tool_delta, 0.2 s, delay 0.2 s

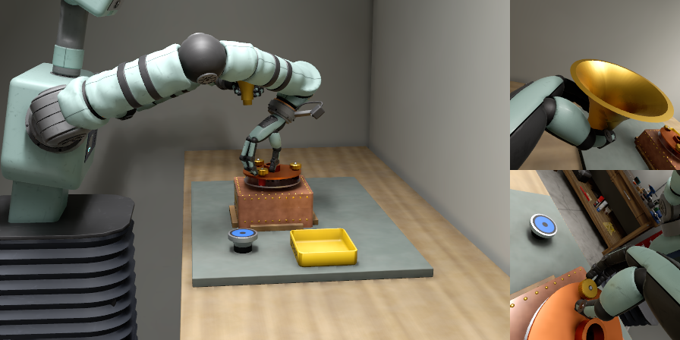R 14 381 1505, 0 100 0, -90 0 -44, 30, tips 13 18 104, 20 61 105, 5 60 105. L -23 285 1970, 9 31 -95, -100 0 -9, 28, tips 13 -18 105, 19 -59 105, 6 -59 106. Base. Camera 1363, 0 25 97, 100 1 0

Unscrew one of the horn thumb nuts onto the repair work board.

R501501501500500606499t500500500i500500500m500500500 L500500500500500500485t501487498i499508498m500506498 B500500500
